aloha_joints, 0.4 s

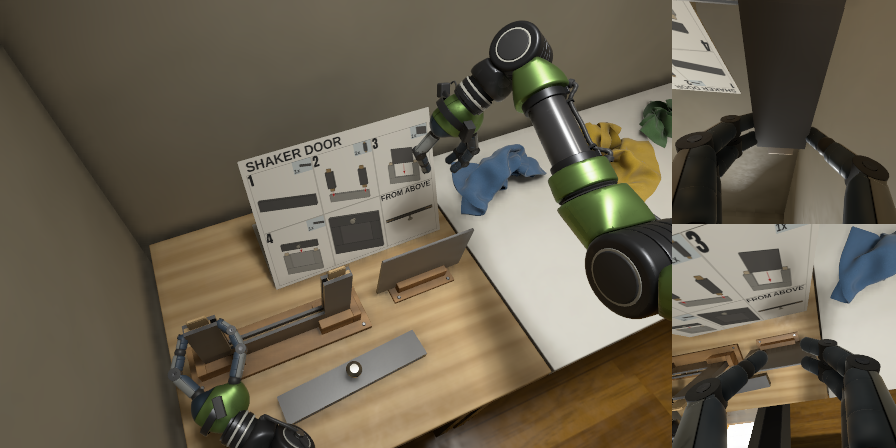R joints -9 40 67 43 -101 100, 679 -52 272, 3 3 -100, 15 -99 -3, 35, tips 0 -27 145, 12 26 147, -12 26 147. L joints 19 -19 75 -137 -59 63, 436 402 166, 93 25 27, -26 96 3, 48, tips 0 31 144, 12 -35 146, -12 -34 147. Torso joints 800. Camera 152 217 858, 57 -8 -82, -12 -99 1
[0.336, -0.338, 1.318, -2.388, -1.023, 1.108, 0.38, 0.000, 0.031, 0.144, 0.012, -0.035, 0.146, -0.012, -0.034, 0.147, -0.150, 0.695, 1.176, 0.743, -1.765, 1.754, 0.28, 0.000, -0.027, 0.145, 0.012, 0.026, 0.147, -0.012, 0.026, 0.147, 0.800]

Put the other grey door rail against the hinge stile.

[0.337, -0.341, 1.322, -2.388, -1.020, 1.105, 0.45, 0.000, 0.036, 0.145, 0.012, -0.040, 0.146, -0.012, -0.040, 0.147, -0.093, 0.527, 1.393, 0.892, -1.618, 1.654, 0.28, 0.000, -0.027, 0.145, 0.012, 0.026, 0.146, -0.012, 0.026, 0.146, 0.800]
